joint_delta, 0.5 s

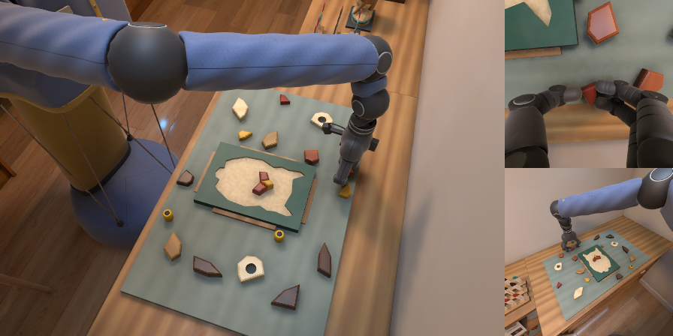R joints 104 5 -118 66 -71 24 59, 929 44 33, 0 0 -100, -4 100 0, 19, tips 0 -22 159, 15 19 160, -15 20 160. Torso joints 611. Base. Camera 980 -578 893, -26 49 -83, 88 47 0

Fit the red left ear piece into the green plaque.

R503499501498496504498485t500506496i500494497m500495498 B500500500
